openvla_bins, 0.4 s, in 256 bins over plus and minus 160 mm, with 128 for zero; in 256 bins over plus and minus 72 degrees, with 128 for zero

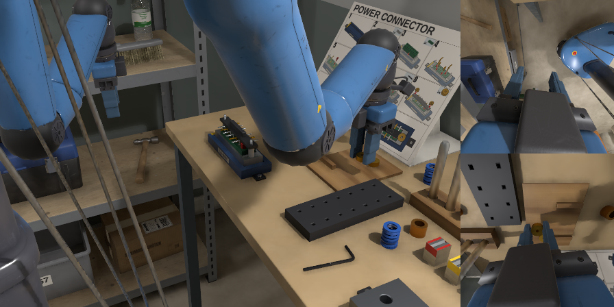R 275 2 958, 2 86 50, -57 -40 71, 24. L -277 -113 1085, 4 81 59, 21 57 -79, 54. Base. Camera 545, -2 -87 -50

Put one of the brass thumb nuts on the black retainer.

124 108 117 128 127 127 0 128 128 128 128 128 128 146 128 128 128
